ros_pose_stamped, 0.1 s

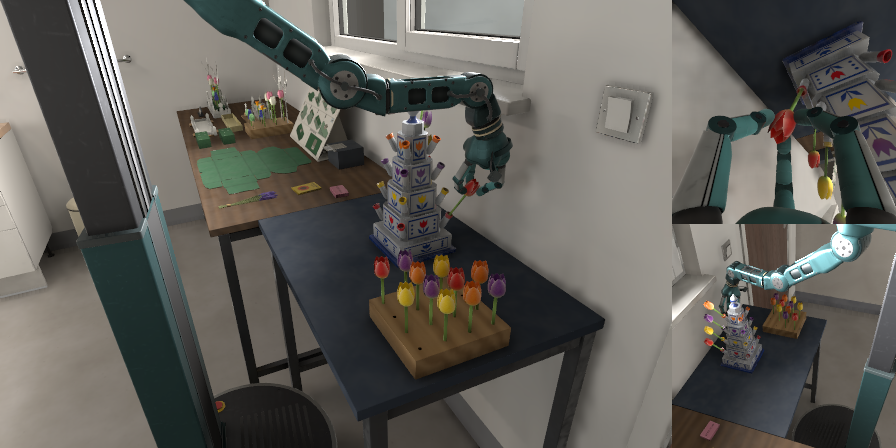R 644 -14 188, -2 41 -91, -68 67 31, 27, tips 0 -22 152, 19 11 152, -19 11 152. Base. Camera 138 -882 608, 18 87 -46, 97 -23 -7
pose: {position: {x: 0.6441, y: -0.0142, z: 0.1876}, orientation: {x: -0.357, y: 0.910, z: 0.198, w: 0.068}}
gripper: {position: 0.0272}
thumb: {thumb_x: 0.0000, thumb_y: -0.0219, thumb_z: 0.1524}
index: {index_x: 0.0191, index_y: 0.0110, index_z: 0.1518}
middle: {middle_x: -0.0187, middle_y: 0.0108, middle_z: 0.1521}
base: {forward: 0.0000, left: 0.0000, turn_left: 0.000}

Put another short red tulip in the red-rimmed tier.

pose: {position: {x: 0.6442, y: -0.0132, z: 0.1875}, orientation: {x: -0.357, y: 0.910, z: 0.198, w: 0.068}}
gripper: {position: 0.0126}
thumb: {thumb_x: 0.0000, thumb_y: -0.0202, thumb_z: 0.1520}
index: {index_x: 0.0180, index_y: 0.0100, index_z: 0.1514}
middle: {middle_x: -0.0173, middle_y: 0.0099, middle_z: 0.1515}
base: {forward: -0.0001, left: 0.0000, turn_left: 0.000}
